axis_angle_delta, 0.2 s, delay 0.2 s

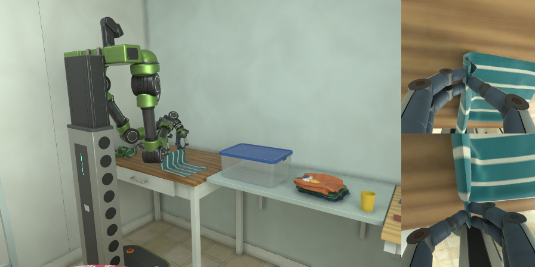R 399 29 883, 0 -6 -100, -2 -100 6, 0, tips 0 -8 141, 12 8 144, -12 9 144. L 580 27 883, 0 -6 -100, 3 -100 6, 1, tips 0 8 141, 12 -10 144, -12 -10 145. Base. Camera -864 -1376 1400, 75 64 -20, 65 -76 -2

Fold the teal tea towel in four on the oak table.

right position: -0.2 -5.0 3.7; rotation: 0.99 0.03 0.11 6.8; thumb: 0.0 1.6 -0.8; index: 0.0 -1.2 -0.6; middle: 0.0 -1.4 -0.6
left position: -0.2 -4.9 3.8; rotation: 0.93 -0.09 -0.35 7.1; gripper: 0.0; thumb: 0.0 -1.6 -0.8; index: 0.0 1.5 -0.6; middle: 0.0 1.6 -0.7
base: 0.0 0.0 0.0
